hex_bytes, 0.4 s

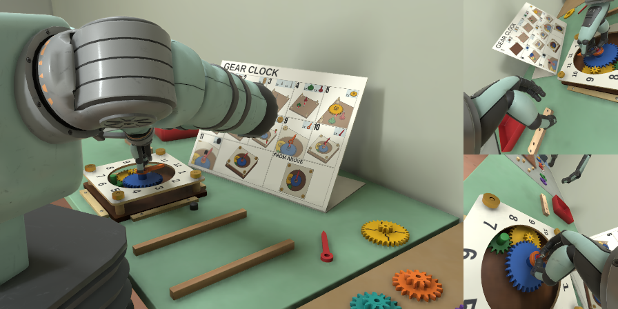R -218 411 979, 0 100 0, 2 0 100, 0, tips 15 31 88, 16 49 89, 5 36 60. L -323 310 1162, 1 100 0, -99 1 -11, 40, tips 13 -13 104, 20 -66 105, 5 -65 105. Base. Camera 461, -1 36 93, 100 2 0

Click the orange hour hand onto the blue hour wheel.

7FD7F17F7800800800F877E875A8517DE88D8518018017CC80D8057F6800800800813800800800800800800800800800800800800
